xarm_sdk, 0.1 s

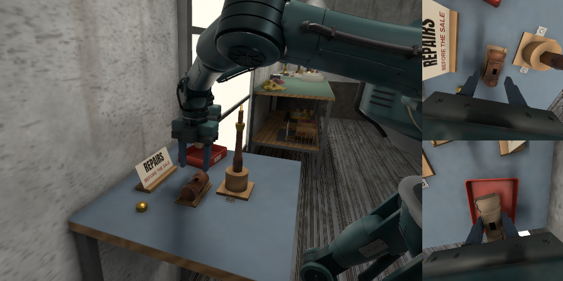R 588 -139 80, -1 -1 -100, 100 0 -1, 37. L 523 88 91, 1 0 -100, -100 -1 -1, 54. Base. Camera 271 648 390, 32 -88 -35, -94 -35 2
right.set_servo_cartesian([588.5, -138.5, 80.2, -179.4, 0.6, 90.1])
right.set_gripper_position(288)
left.set_servo_cartesian([522.7, 88.1, 91.1, -179.3, 0.1, -89.6])
left.set_gripper_position(421)
base.move(0.0, 0.0, 0.0)

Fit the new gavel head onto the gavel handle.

right.set_servo_cartesian([588.4, -138.5, 80.8, -179.4, 0.6, 90.1])
right.set_gripper_position(0)
left.set_servo_cartesian([518.9, 87.9, 66.9, -173.9, 0.1, -89.6])
